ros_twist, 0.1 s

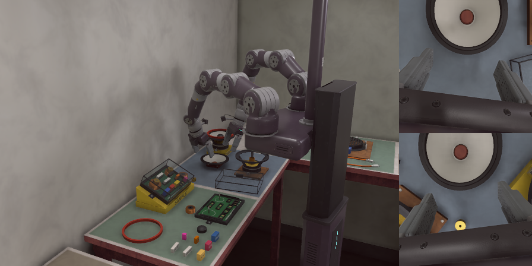R 465 -237 96, 20 32 -92, 84 -54 -1, 94. L 515 -75 103, -5 -37 -93, -99 11 1, 94. Base. Camera -565 1387 828, 57 -75 -32, -80 -60 -2

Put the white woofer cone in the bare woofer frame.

right_twist: {linear: {x: -0.003, y: -0.003, z: -0.057}, angular: {x: 0.00, y: 0.00, z: 0.00}}
right_gripper: {position: 0.094}
left_twist: {linear: {x: 0.014, y: -0.015, z: -0.074}, angular: {x: 0.00, y: 0.00, z: 0.00}}
left_gripper: {position: 0.094}
cmd_vel: {linear: {x: 0.000, y: 0.000}, angular: {z: 0.00}}
